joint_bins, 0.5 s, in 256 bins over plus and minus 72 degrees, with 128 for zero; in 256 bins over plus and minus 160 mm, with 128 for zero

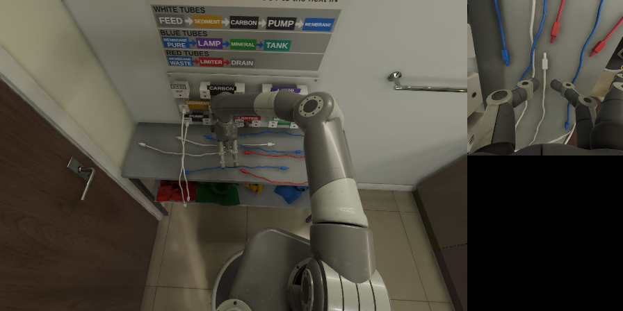R joints -14 84 52 71 130 -68 67, 546 434 852, 0 -2 -100, -88 -47 1, 20, tips 0 -23 176, 30 125 157, 0 21 178, -30 125 157. Torso joints 926. Base. Head 22 60. Camera 3 182 1779, 47 19 -86, 37 -93 0

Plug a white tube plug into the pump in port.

128 130 127 126 127 131 129 34 128 128 128 128 128 128 128 128 128 128 128 128 128 128 128 128 128 128
